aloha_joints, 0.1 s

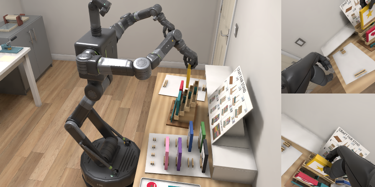R joints 90 2 -71 71 49 -92 62, 571 68 340, 2 0 -100, 100 0 2, 11, tips 15 33 124, 24 59 125, 6 59 125, -10 43 56, -22 42 51. L joints 131 94 -105 119 85 -80 25, 370 433 359, 0 -1 -100, -100 0 0, 16, tips 15 -31 124, 24 -62 126, 6 -63 125, -10 -40 66, -21 -39 60. Torso joints 374. Base. Camera 661 -1388 1128, -22 79 -57, 96 26 -1
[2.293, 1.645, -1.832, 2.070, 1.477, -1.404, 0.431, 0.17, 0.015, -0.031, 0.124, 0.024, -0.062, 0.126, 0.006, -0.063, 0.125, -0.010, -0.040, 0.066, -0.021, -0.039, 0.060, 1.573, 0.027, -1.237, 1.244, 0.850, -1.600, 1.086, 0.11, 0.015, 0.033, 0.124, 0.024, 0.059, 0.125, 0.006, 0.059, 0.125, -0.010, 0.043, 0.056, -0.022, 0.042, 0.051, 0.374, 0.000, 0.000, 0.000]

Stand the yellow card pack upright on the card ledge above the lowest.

[2.292, 1.646, -1.833, 2.072, 1.476, -1.402, 0.432, 0.16, 0.015, -0.031, 0.124, 0.024, -0.062, 0.126, 0.006, -0.063, 0.125, -0.010, -0.040, 0.065, -0.021, -0.039, 0.060, 1.529, 0.037, -1.284, 1.268, 0.827, -1.555, 1.130, 0.00, 0.017, 0.050, 0.119, 0.022, 0.049, 0.122, 0.006, 0.050, 0.121, -0.011, 0.043, 0.055, -0.021, 0.041, 0.051, 0.375, 0.000, 0.000, 0.000]
